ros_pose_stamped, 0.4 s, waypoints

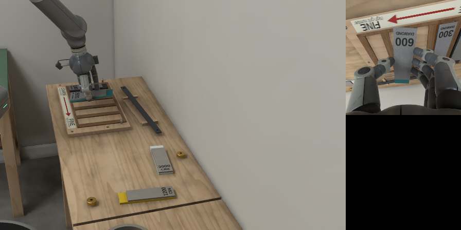R 413 334 104, 15 7 -99, -20 98 4, 44, tips 0 -34 175, 30 33 178, 0 33 178, -30 32 178. Base. Camera 871 -1307 911, -6 88 -47, 100 9 4
pose: {position: {x: 0.4132, y: 0.3345, z: 0.1042}, orientation: {x: -0.100, y: 0.991, z: 0.029, w: 0.078}}
gripper: {position: 0.0438}
thumb: {thumb_x: 0.0000, thumb_y: -0.0345, thumb_z: 0.1751}
index: {index_x: 0.0303, index_y: 0.0328, index_z: 0.1778}
middle: {middle_x: 0.0000, middle_y: 0.0326, middle_z: 0.1779}
ring: {ring_x: -0.0303, ring_y: 0.0325, ring_z: 0.1778}
base: {forward: 0.0000, left: 0.0000, turn_left: 0.000}

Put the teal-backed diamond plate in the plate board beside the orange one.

pose: {position: {x: 0.4078, y: 0.3983, z: 0.0715}, orientation: {x: -0.198, y: 0.980, z: -0.014, w: 0.033}}
gripper: {position: 0.0293}
thumb: {thumb_x: 0.0000, thumb_y: -0.0081, thumb_z: 0.1657}
index: {index_x: 0.0303, index_y: 0.0191, index_z: 0.1738}
middle: {middle_x: 0.0000, middle_y: 0.0180, middle_z: 0.1744}
ring: {ring_x: -0.0303, ring_y: 0.0160, ring_z: 0.1736}
